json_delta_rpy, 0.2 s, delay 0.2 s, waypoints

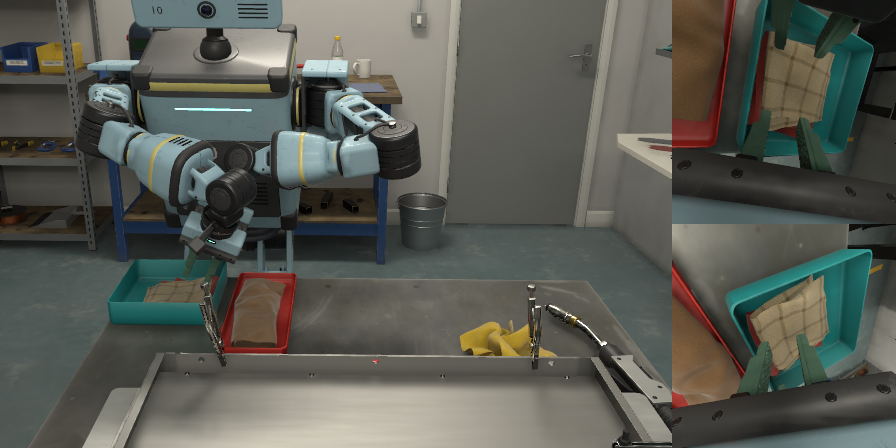R 460 19 87, -24 -40 -89, 4 -92 40, 30. L 370 17 87, 28 -37 -88, 1 -92 39, 30. Base. Camera 1648 325 659, -93 -3 -36, -4 100 1

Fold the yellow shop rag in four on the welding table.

{"right": {"position": {"x": 23.6, "y": -0.3, "z": 27.5}, "rotation": {"roll": 11.0, "pitch": 1.1, "yaw": -0.3}}, "left": {"position": {"x": 8.8, "y": -0.5, "z": 28.4}, "rotation": {"roll": 11.2, "pitch": 0.5, "yaw": 0.1}}, "base": {"forward": -0.2, "left": -0.3, "turn_left": 0.0}}
